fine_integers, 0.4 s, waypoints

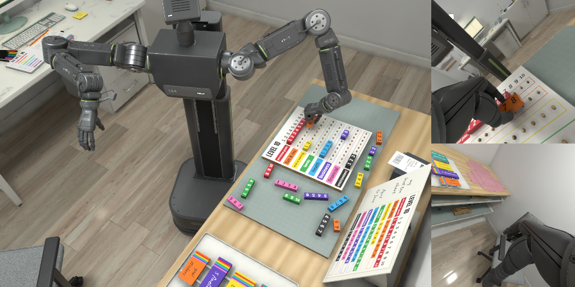R 420 -259 1083, 0 0 -100, 100 0 0, 81, tips 13 -10 103, 18 89 104, 3 90 105, -11 90 102, -24 88 86. L 24 496 886, 0 0 -100, 36 93 0, 8, tips 13 -24 105, 13 -52 106, 5 -37 56, -8 -31 52, -18 -33 45. Base. Camera 1250 436 2099, -64 -19 -75, -21 97 -8
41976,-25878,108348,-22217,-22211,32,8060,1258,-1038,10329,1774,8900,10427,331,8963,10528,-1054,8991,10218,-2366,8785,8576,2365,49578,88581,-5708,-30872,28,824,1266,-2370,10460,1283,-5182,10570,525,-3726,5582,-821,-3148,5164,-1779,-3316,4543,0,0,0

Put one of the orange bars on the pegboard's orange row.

41964,-25874,108354,-22217,-22211,21,8060,1252,-1034,10329,1776,8898,10428,330,8961,10529,-1056,8989,10218,-2367,8783,8577,2350,49450,87475,-5713,-30875,22,0,1355,-3266,10253,1403,-4346,10334,516,-3721,5565,-827,-3143,5168,-1758,-3319,4530,5,3,-2
